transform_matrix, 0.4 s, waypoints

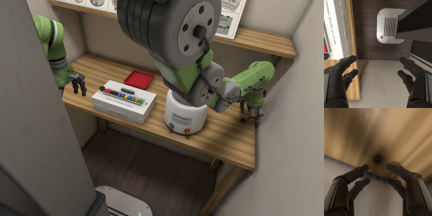R 583 -507 832, 12 -21 -97, 86 51 0, 39, tips 18 -27 146, 18 27 146, -18 28 146, -18 -28 146. L 194 187 958, 0 1 -100, -100 -1 0, 99, tips 18 58 147, 18 -58 147, -18 -57 147, -18 58 146. Base. Camera -194 -285 1442, 70 20 -68, 35 -93 8
right matrix: -0.495 0.860 0.122 0.583 0.835 0.510 -0.206 -0.507 -0.239 0.000 -0.971 0.832; gripper: 0.039; thumb: 0.018 -0.027 0.146; index: 0.018 0.027 0.146; middle: -0.018 0.028 0.146; ring: -0.018 -0.028 0.146
left matrix: 0.008 -1.000 0.000 0.194 -1.000 -0.008 0.005 0.187 -0.005 0.000 -1.000 0.958; gripper: 0.099; thumb: 0.018 0.058 0.147; index: 0.018 -0.058 0.147; middle: -0.018 -0.057 0.147; ring: -0.018 0.058 0.146
base: 0.000 0.000 0.000

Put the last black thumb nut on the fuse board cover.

right matrix: -0.486 0.866 0.120 0.583 0.841 0.500 -0.208 -0.508 -0.240 0.000 -0.971 0.826; thumb: 0.018 -0.028 0.146; index: 0.018 0.028 0.146
left matrix: 0.008 -1.000 0.001 0.194 -1.000 -0.008 0.004 0.187 -0.004 -0.001 -1.000 0.958; index: 0.018 -0.057 0.147; middle: -0.018 -0.057 0.146
